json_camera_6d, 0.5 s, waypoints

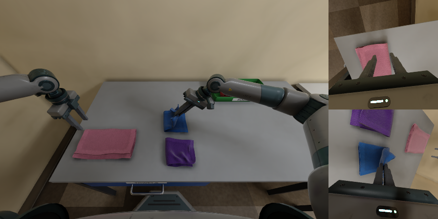R 77 25 681, -58 54 61, -82 -38 -44, 5. L -424 70 617, 0 66 75, 0 -75 66, 51. Base. Head 0 49. Camera 1423, 0 -66 -75
{"right": {"position": [0.077, 0.025, 0.681], "rotation": [0.000, 0.753, -0.658, -0.816, -0.380, -0.435], "gripper": 0.005}, "left": {"position": [-0.424, 0.070, 0.617], "rotation": [-1.000, -0.001, 0.005, 0.004, -0.752, 0.659], "gripper": 0.051}, "base": [0.000, 0.000, 0.000], "head": [-0.001, 0.851]}

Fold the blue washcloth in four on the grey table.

{"right": {"position": [0.113, 0.052, 0.710], "rotation": [0.002, 0.751, -0.660, -0.686, -0.479, -0.548], "gripper": 0.000}, "left": {"position": [-0.425, 0.070, 0.617], "rotation": [-1.000, -0.001, 0.005, 0.004, -0.752, 0.659], "gripper": 0.051}, "base": [0.001, 0.000, 0.000], "head": [-0.001, 0.850]}
